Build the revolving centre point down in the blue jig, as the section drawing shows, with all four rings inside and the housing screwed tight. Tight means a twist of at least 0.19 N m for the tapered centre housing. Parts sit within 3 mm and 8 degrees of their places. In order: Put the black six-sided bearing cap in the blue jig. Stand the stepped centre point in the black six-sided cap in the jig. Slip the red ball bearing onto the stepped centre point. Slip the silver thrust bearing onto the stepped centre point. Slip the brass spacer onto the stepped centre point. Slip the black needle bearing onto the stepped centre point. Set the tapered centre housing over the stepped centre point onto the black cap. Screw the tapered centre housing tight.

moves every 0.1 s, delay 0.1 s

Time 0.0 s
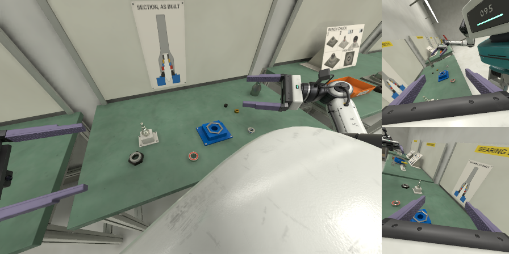C547 R558566364408517536530473591128e613582270 L445559286589518541535530411128e403585195

hold
B500500502
B500500508
B499500516
B499500525
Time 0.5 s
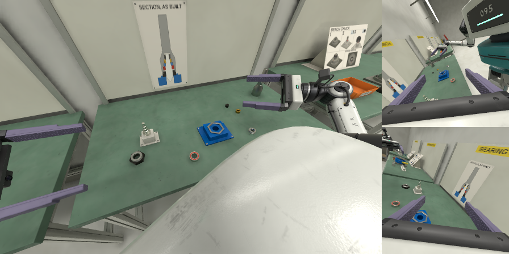C547 R558566364408517536530473591128e613582270 L445559286589518541535530411128e403584195

R499500500 B499500533
L499500500 B498500540
B498500547
L500500499 B498500554
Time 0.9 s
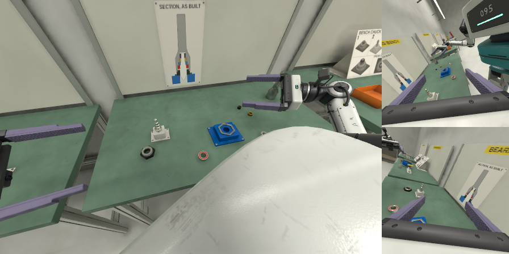C547 R557566364408517536530473591128e613582270 L445559286589518542535530411128e403584195

R499500500 B497500560
B497500566
B497500570
B497499574
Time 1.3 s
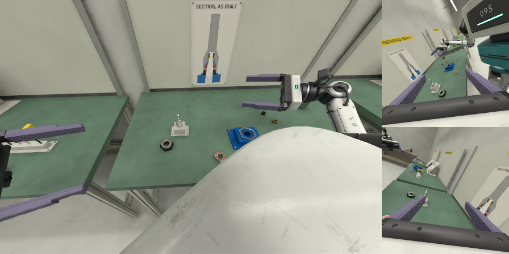C547 R557566364408517535530473591128e613582270 L445559286589518542535530411128e403585195

L500500500 B497499577
R500500500 B497500580
B496500582
L499500499 B496500583
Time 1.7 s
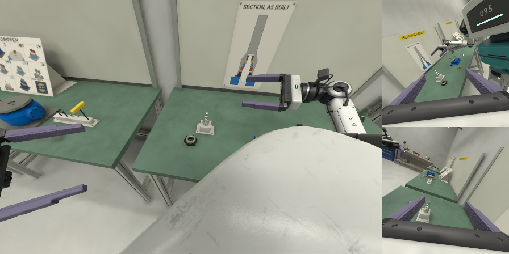C547 R557566364408518535530473591128e613582270 L445559286589518542535530411128e403585195

B497500582
R500500500500500500500 B497500581
B497500580
B496500578
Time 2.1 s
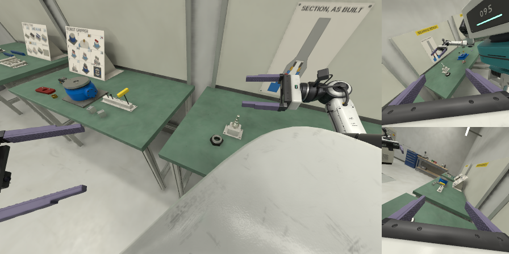C547 R557566364408517535530473591128e613582270 L445559285589518542535530411128e403584195

B497499574
R501500500 B497499570
L501500501 B497500565
B497500560
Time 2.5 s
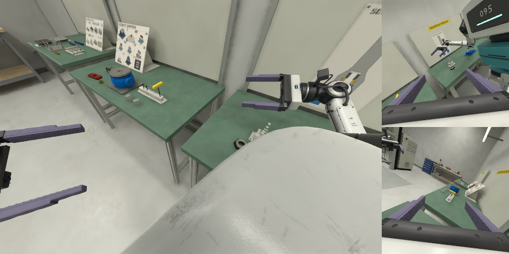C547 R557566364408517535530473591128e613582270 L445559285589518542535530411128e403585195

B498500554
R501500500 B498500547
B499500540
B499500532
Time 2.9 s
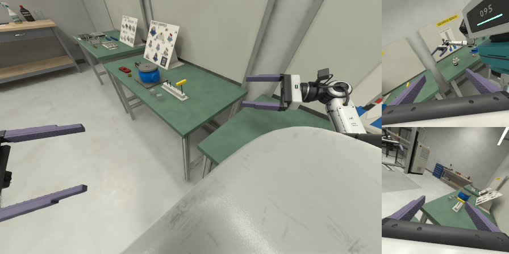C547 R557566364408517535530473591128e613582270 L445559286589518542535530411128e403585195

R501500500 B499500525
L501500501 B499500517
R502500499 B499500508
B497500502
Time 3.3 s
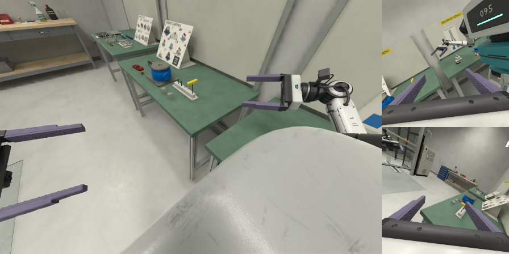C547 R558566364408518535530473591128e613582270 L445559286589518542535530411128e403585195

B492500500
R500500500 B483500500
B473500500
B465500500
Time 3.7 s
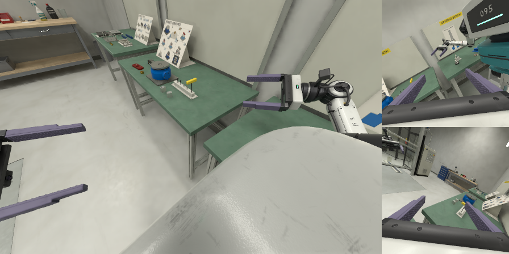C547 R558566364408518535530473591128e614582270 L445559286589518541535530411128e403584195

B458500500
B451500500
B445500501
B440500501
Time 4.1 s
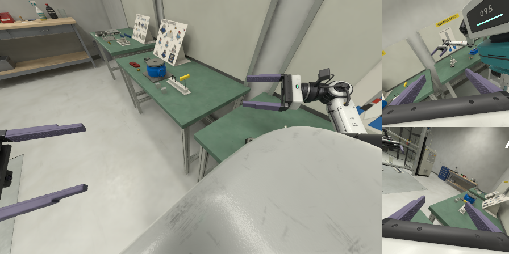C547 R558566364408517535530473591128e613582270 L445559286589518541535530411128e403584195

B436500500
B433500500
B431500500
B431500500
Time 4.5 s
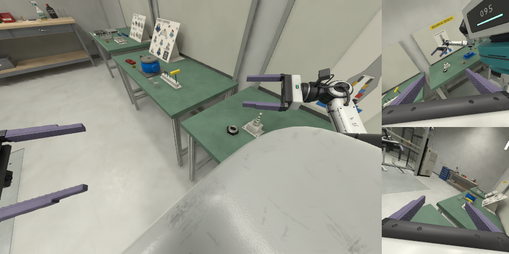C547 R558566364408517535530473591128e613582270 L445559286589518541535530411128e403585195

B431500500
B432500501
B435500501
B439500500
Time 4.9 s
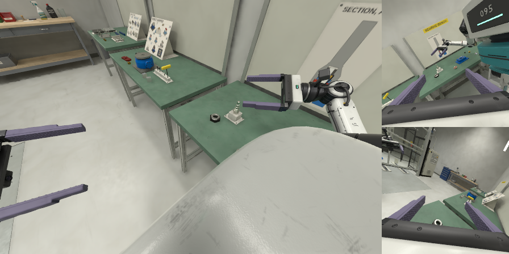C546 R558566364408517535530473591128e613582270 L445559286589518542535530411128e403585195

B444500500
B450500500
B457500500
B464500500
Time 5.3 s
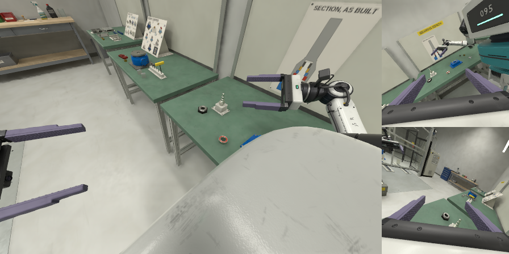C546 R558566364408517535530473591128e613582270 L445559286589518542535530411128e403585195

B471500500
B479500500
B488500500
B497500499
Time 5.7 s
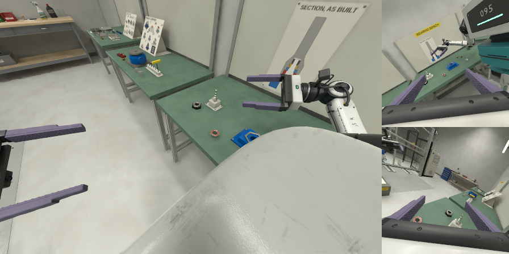C546 R558566364408517535530473591128e613582270 L445559286589518542535530411128e403585196

B501500494
B502500485
B502500475
R502500500 B502500466
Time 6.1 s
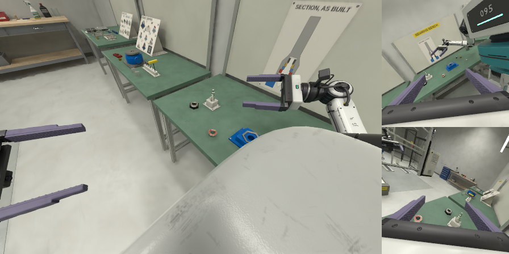C547 R558566364408517535530473591128e613582270 L445559286589518542535530411128e403585195

R501500500 L501500501 B503500458
L501500501 B504500450
B504499443
R501500500 B505499437
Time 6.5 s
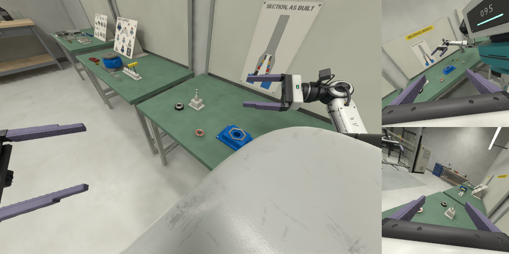C547 R558566364408518535530473591128e613582270 L445559286589518541535530411128e403585196

B505500431
R500500500500501500500 B506500426
L500500500 B506500423
B506499421
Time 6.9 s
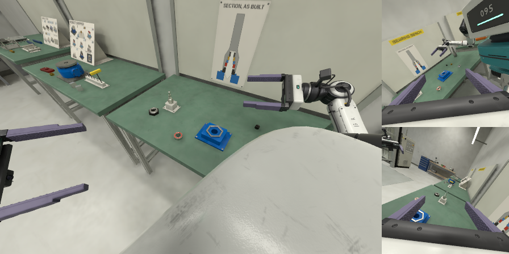C547 R558566364408517536531473591128e613582270 L445559286589518541535530411128e403584196

B506499420
R501500500 B507499419
L500500500500500500500 B507500419
B506500421
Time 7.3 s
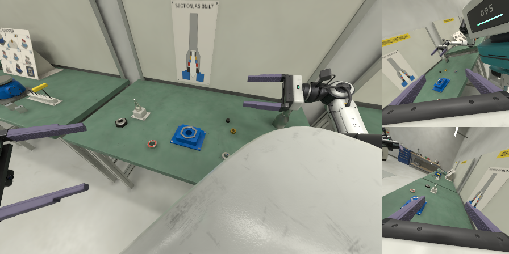C547 R558566364408517536531473591128e613582269 L445559286589518541535530411128e403584196

B506500425
B506500429
B505500433
R499500500 B505499438
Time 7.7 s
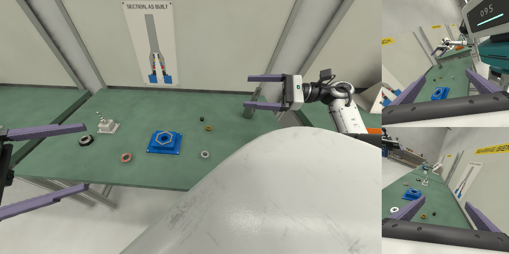C547 R558566364408517536531473591128e613582269 L446559286589518541535530411128e403584196

B504499445
B504500453
R499500500 L499500499 B503500461
B503500469
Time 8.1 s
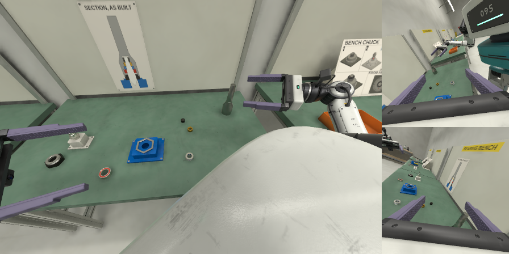C547 R558566364408517536531473591128e613582270 L445559286589518541535530411128e403584196

R499500500500499500500 B502500477
R499500500 B501500486
R498500500 L499500499
hold
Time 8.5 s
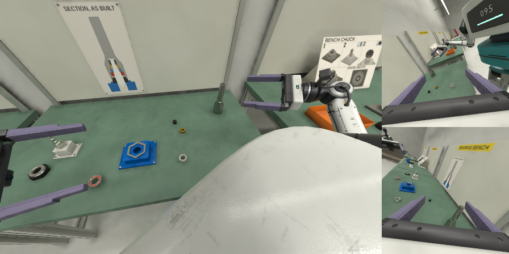C547 R558566364408517536530473591128e613582270 L445559286589518541535530411128e403584196

hold
hold
hold
L494503502498498501460
L486507504496495501460
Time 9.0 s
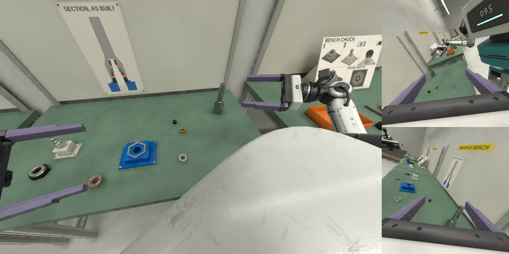C547 R558566364408517536530473591128e613582270 L445559286589519541535530411128e402584195

L475513506493491502460
L466518508491487503500
L462520510490486503500
L461521510489486504464
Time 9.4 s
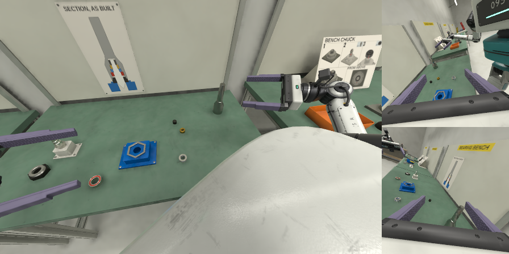C547 R558566364408517536530473591128e613582270 L433565289581527552548521415101e400581190

L460520509489485504500
L460520509489485504500
L460521509489485504500
L460521509489485504500
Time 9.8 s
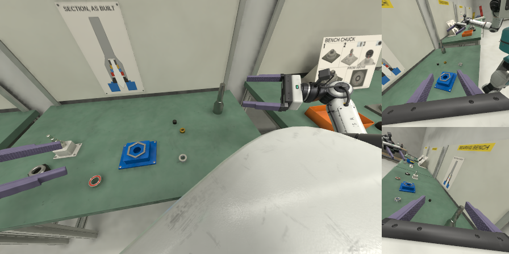C547 R558566364408517536530473591128e613582270 L416574293567540562564510424076e396577187

L460521508489485504500
L460520508489485504500
L459520508489485504500
L460521507489486503500
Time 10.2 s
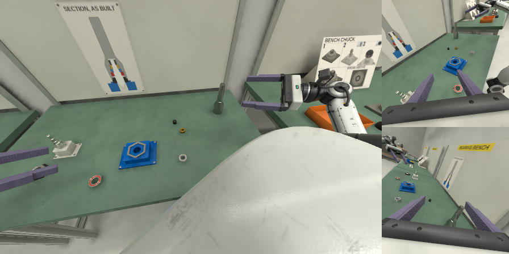C547 R558566364408517536530473591128e613582270 L398583297550554567579503439076e394573187

L460521507490486503500
L460520507490485504500
L460520507489485504500
L460520506489485504500
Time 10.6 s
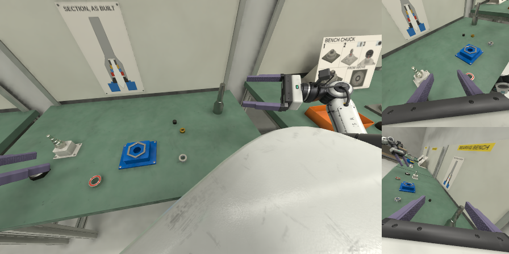C547 R558566364408517536530473591128e613582270 L380592300532567567590498457076e392569192

L459521506489485504500
L460520505489485504500
L463518505490486504500
L467516504491488504500
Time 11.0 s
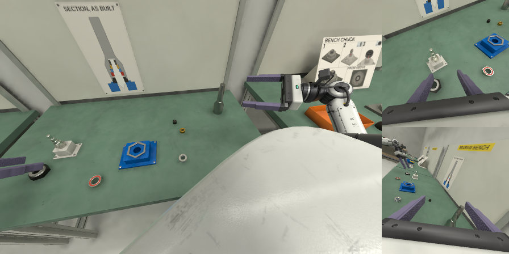C547 R558566364408517536530473591128e613582270 L363601302515579560598498478076e391564200

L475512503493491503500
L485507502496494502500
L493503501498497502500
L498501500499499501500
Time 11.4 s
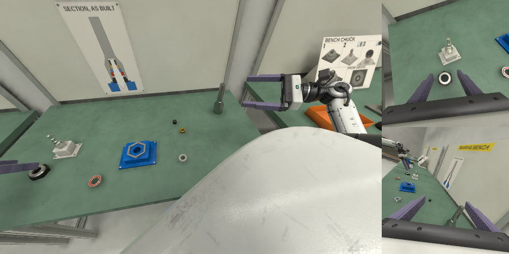C547 R558566364408517536530473591128e613582270 L354606303506584554600499490076e391561205

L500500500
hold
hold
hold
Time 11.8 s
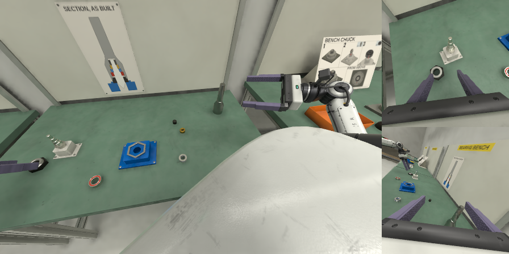C547 R558566364408517536530473591128e613582270 L353606303505585553600500491076e391561205

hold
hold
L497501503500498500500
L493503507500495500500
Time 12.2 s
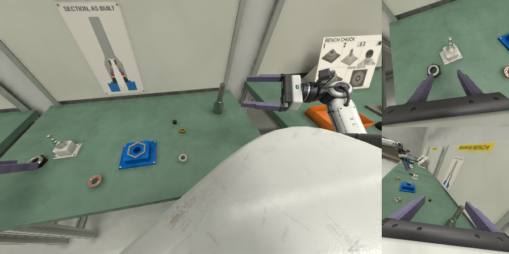C547 R558566364408517536530473591128e613582270 L353606303505585553600500491076e391561206

L488505513501490500500
L484507517501486500500
L483509518501484500500
L484510517501484501500
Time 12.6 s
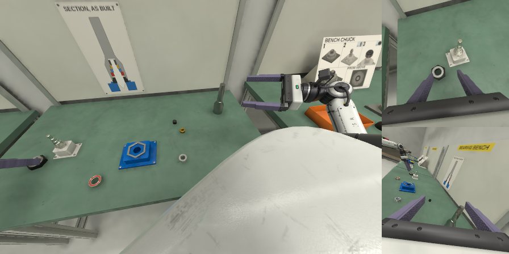C547 R558566364408517536530473591128e613582270 L348608309497584554600499507076e393560212

L487511512501485501500
L491512508501488501500
L495514504500493500500
L498514501500497500500
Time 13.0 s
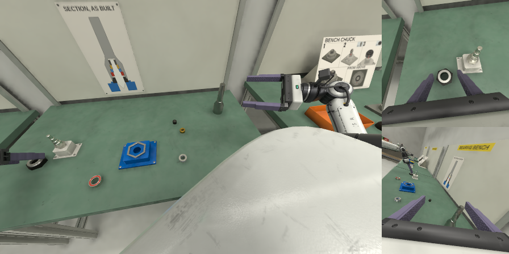C547 R558566364408517536530473591128e613582270 L343614314486584553596500527076e395561216

L500512500
L500510499
L500506500
hold
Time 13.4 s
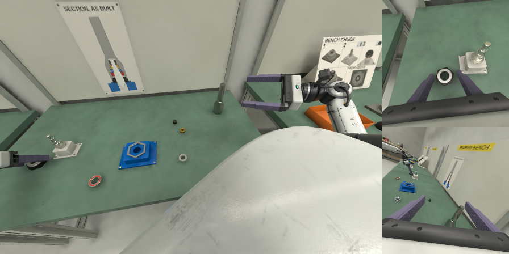C547 R558566364408517536530473591128e613582270 L342618314485583553596500528076e396563216

hold
hold
L500500500500503500500
L499500500500507500500
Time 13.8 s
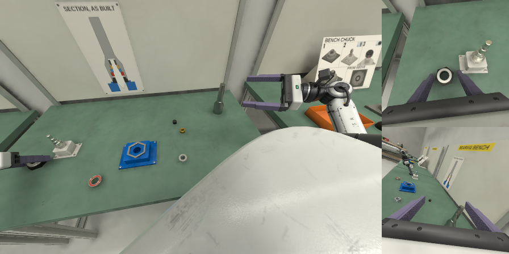C547 R558566364408517536530473591128e613582270 L342619314486583553596500526076e396563217

L499499502500511500500
L499499502500515500500
L500499502500515500500
L499499501500512500500
